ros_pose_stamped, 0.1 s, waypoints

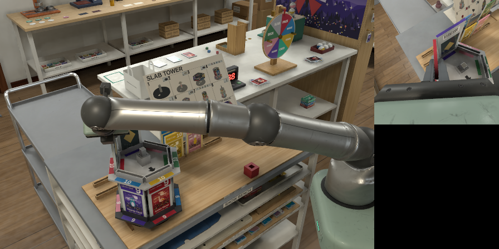R 739 80 1182, 19 -68 -71, -96 -27 0, 7. Base. Camera 389 890 1741, 14 -84 -53, -99 -15 -2
pose: {position: {x: 0.7388, y: 0.0803, z: 1.1818}, orientation: {x: 0.736, y: -0.561, z: 0.303, w: 0.230}}
gripper: {position: 0.0067}
base: {forward: 0.0000, left: 0.0000, turn_left: 0.000}

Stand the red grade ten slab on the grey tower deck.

pose: {position: {x: 0.7390, y: 0.0803, z: 1.1786}, orientation: {x: 0.736, y: -0.560, z: 0.304, w: 0.229}}
gripper: {position: 0.0071}
base: {forward: 0.0002, left: 0.0001, turn_left: 0.000}
